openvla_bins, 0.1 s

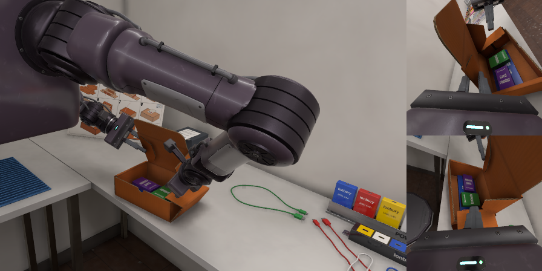R -76 130 928, -35 28 89, 61 -65 45, 0. L -189 35 1072, 86 51 -6, -51 84 -19, 18. Base. Camera 1387, 8 -93 -37

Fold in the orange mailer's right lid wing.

128 129 128 128 128 128 0 127 128 127 129 128 128 0 128 128 128
